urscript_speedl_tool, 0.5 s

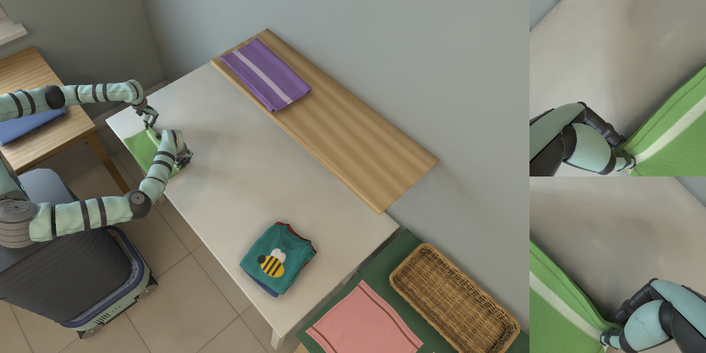R -338 1252 804, -42 88 -23, 68 47 56, 0, tips 12 30 105, 17 40 105, 3 39 106. L -495 1252 996, -31 88 -36, -68 -47 -57, 0, tips 13 -30 106, 18 -41 105, 4 -40 105. Base. Camera 1276, 0 86 51, 100 0 0

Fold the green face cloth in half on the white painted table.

speedl(in_tool([-0.001, 0.002, -0.004, 0.02, -0.01, 0.01]), a=5) # right
rq_move(152) # right
set_thumb([-0.005, -0.073, 0.015]) # right
set_index([0.003, 0.072, 0.012]) # right
set_middle([-0.001, 0.060, 0.007]) # right
speedl(in_tool([0.001, -0.003, -0.004, -0.01, 0.02, -0.01]), a=5) # left
rq_move(156) # left
set_thumb([-0.005, 0.077, 0.016]) # left
set_index([0.003, -0.070, 0.015]) # left
set_middle([-0.001, -0.054, 0.007]) # left
set_base([0.000, 0.000, 0.000])
